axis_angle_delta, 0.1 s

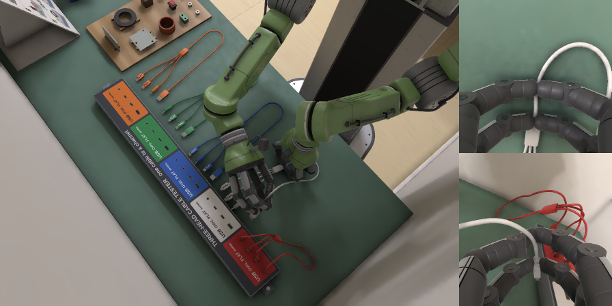R 547 33 75, 48 85 -22, 79 -31 53, 0, tips 18 -3 144, 18 5 146, -18 9 147, -18 -7 147. L 390 25 -1, 0 0 -100, 38 93 0, 0, tips 18 7 131, 18 -5 131, -18 -7 131, -18 6 131. Base. Camera 802 66 980, -32 -17 -93, -61 79 6

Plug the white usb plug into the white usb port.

right position: 0.8 -0.5 0.2; rotation: 0.01 0.98 0.20 3.8; thumb: 0.0 3.8 -3.3; index: 0.0 -5.2 -5.8; middle: 0.0 -5.6 -5.9; ring: 0.0 5.5 -5.9
left position: 0.1 0.0 1.6; rotation: -0.41 -0.91 0.00 0.1; thumb: 0.0 -1.1 -0.8; index: 0.0 1.7 -1.2; middle: 0.0 1.7 -1.2; ring: 0.0 -1.6 -1.1
base: 0.0 0.0 0.0
